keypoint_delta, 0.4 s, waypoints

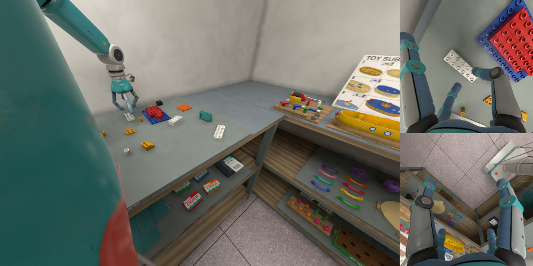R 521 -25 -135, 0 100 0, -61 0 79, 126, tips 0 -73 123, 72 0 123, 0 72 123, -72 0 123. L -342 255 593, 0 100 2, 83 -1 56, 32, tips 0 23 123, 96 0 108, 0 -23 123, -96 0 109. Base. Head 52 34. Camera 326, 0 57 82, 100 0 0

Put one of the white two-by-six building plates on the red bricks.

R500500500t500500500i500500500m500500500r500500500 L488502503504500500496500495t500500500i499500500m500500500r500500500 E500500
